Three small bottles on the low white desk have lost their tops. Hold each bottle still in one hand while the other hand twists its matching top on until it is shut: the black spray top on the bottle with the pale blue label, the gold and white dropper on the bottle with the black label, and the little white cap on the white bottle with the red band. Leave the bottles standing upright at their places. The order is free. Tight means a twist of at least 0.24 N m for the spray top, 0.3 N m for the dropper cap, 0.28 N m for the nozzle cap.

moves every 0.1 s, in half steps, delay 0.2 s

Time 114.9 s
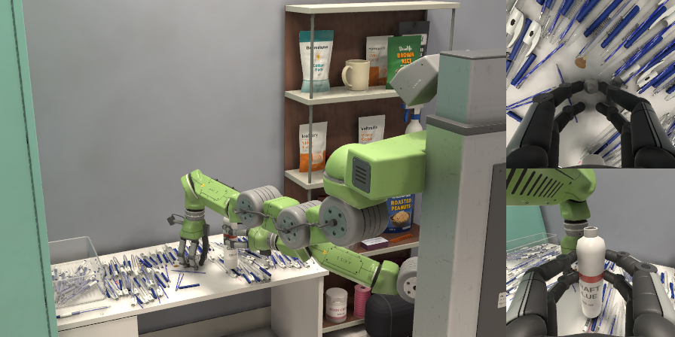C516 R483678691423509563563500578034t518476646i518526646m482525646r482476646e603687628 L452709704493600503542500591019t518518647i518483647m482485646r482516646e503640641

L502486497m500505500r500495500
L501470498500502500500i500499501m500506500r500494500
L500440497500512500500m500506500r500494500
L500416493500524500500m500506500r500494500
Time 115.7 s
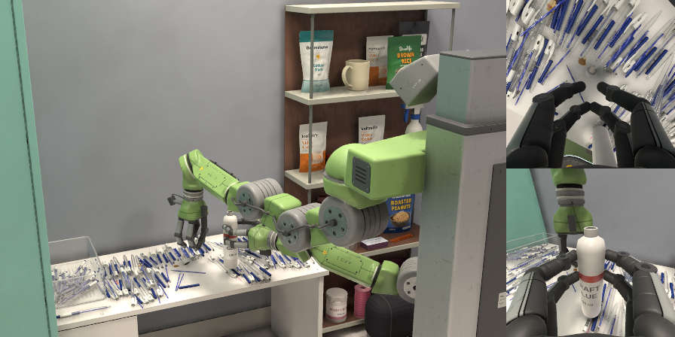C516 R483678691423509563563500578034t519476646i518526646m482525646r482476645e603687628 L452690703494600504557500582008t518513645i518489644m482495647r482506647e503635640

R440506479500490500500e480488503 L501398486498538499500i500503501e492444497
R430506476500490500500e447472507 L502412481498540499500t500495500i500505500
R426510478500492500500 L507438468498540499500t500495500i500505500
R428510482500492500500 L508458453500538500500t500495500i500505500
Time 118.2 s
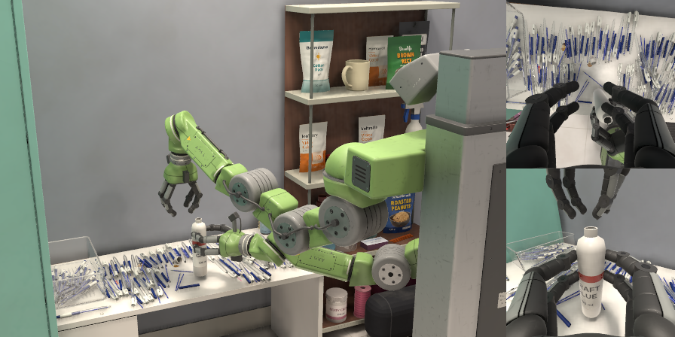C516 R462680685417509555555500584034t519476646i518526646m482525646r482476645e588680630 L444661696492598515588500547036t518526646i518474647m482474647r482526647e499626634

R570478514500508500500 L481536538511476509500m500501500
R566480513502508501500 L485540529510480507500i500501500
R563482513502510501500 L490544523506486505500t500499500r500499500
R560482513500510500500 L494548518505490504500m500501500
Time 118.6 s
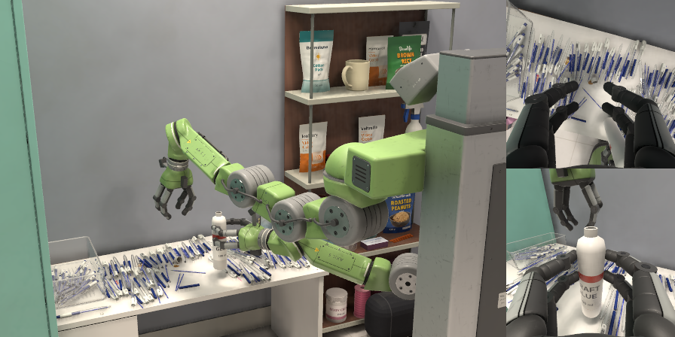C516 R477676688420509559559499581034t519476646i518526646m482525646r482476645e599685628 L438667706485597520579500562036t518526646i518474647m482474647r482526647e498626638

R554484511500508500500 L497554513502490504500
R535490507 L499560512502490504500
R514496501 L501566511503490502500
R503496500 L502572507503490502500
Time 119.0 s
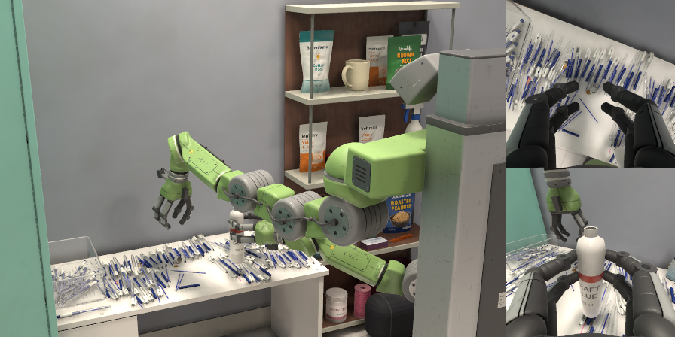C516 R489673691423509563563499577034t519476646i518526646m482525646r482476645e607688627 L436678710481596521573500569034t518525646i518475647m482475647r482525647e498630639

R501498498500502500500 L505568504503492502500
L504542501
L503514500502498501500
hold
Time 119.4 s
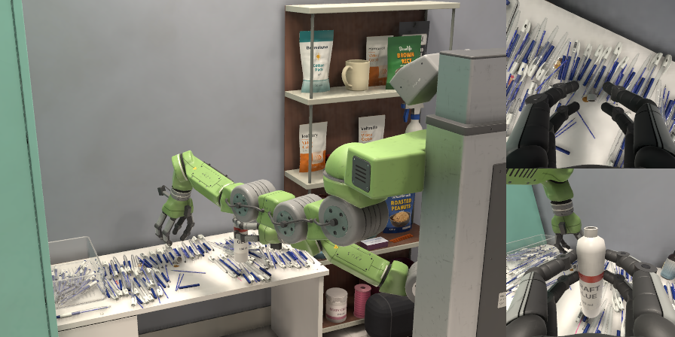C516 R490673691424509564564499577034t519476646i518526646m482525646r482476645e608688626 L436692712478595521568500573034t518525646i518475647m482475647r482525647e499637640

hold
L506516499500502503500t500498500i500502500m500502500r500498500e505526496
Re500494500 L507534498502502504500t500496499i500507498m500507498r500494498e508550496
L507542498502502504500t500499500i500502500m500502500r500498500e509552492
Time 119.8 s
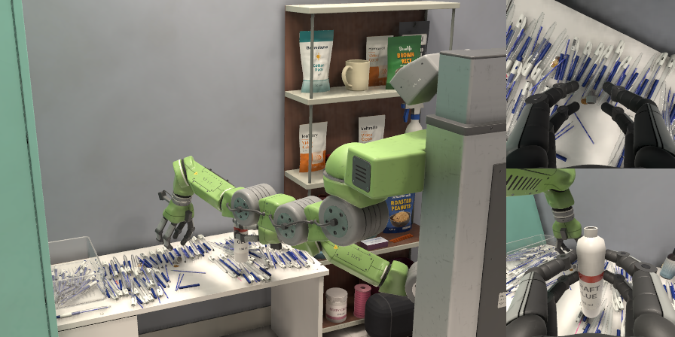C516 R490673691424509564565499576034t519476646i518526646m482525646r482476645e608688626 L436694712477595521567500574034t518525646i518475647m482475647r482525647e500639640

L506530499505502504500e508538493
L506528499503502502500e505524494
L504522498i500499500e501512498
Rt499533485i500452471m500452470 L501514498e501504498
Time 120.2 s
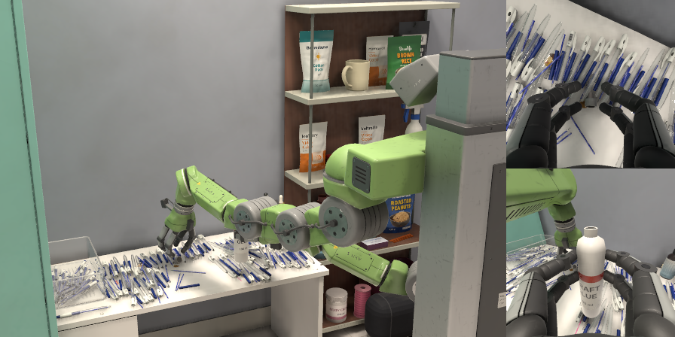C516 R490673691424509564565499576034t519476646i518526646m482525646r482476645e608688626 L437702712475594523568500573029t518523646i518478647m482478646r482523646e501648638

L502508497
L501504498
hold
L501502498
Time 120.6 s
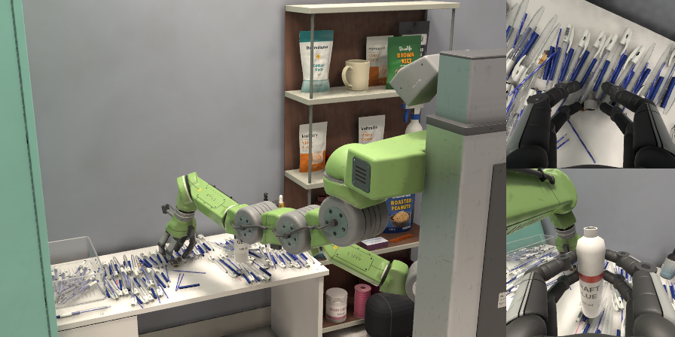C516 R490673691424509564565499576034t518476646i518526646m482525646r482476646e608688626 L437705712475594524569500573030t518523646i518477647m482478647r482523647e502650638

hold
hold
hold
Lr500502501
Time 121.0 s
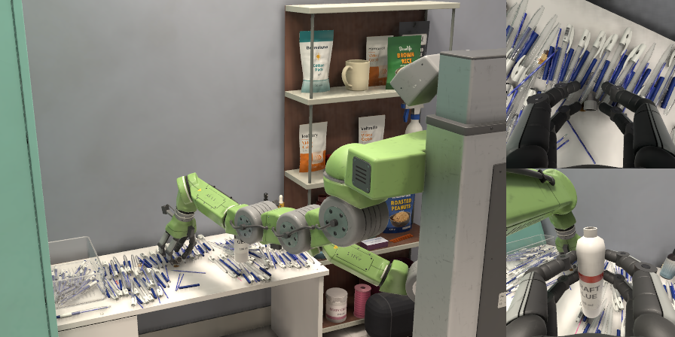C516 R490673691424509564565499576034t518476646i518526646m482525646r482476646e608688626 L437706712475594524569500573030t518523646i518477647m482478647r482522646e502650638

hold
hold
Lt500498500i500502500m500503500r500499501
Lt500496500i500505500m500505500r500496500
